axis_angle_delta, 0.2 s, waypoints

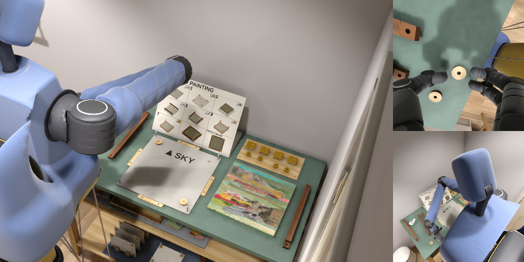R 387 85 19, 0 0 -100, -97 -25 0, 43, tips 0 -33 159, 15 32 160, -15 32 160. Base. Camera -647 -852 1571, 66 27 -70, 42 -91 5

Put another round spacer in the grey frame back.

position: 0.0 -0.1 -1.3; rotation: 0.66 -0.75 -0.01 0.1; gripper: 4.3; thumb: 0.0 0.0 0.0; index: 0.0 0.0 0.1; middle: 0.0 -0.1 -0.1
base: 0.0 0.0 0.0
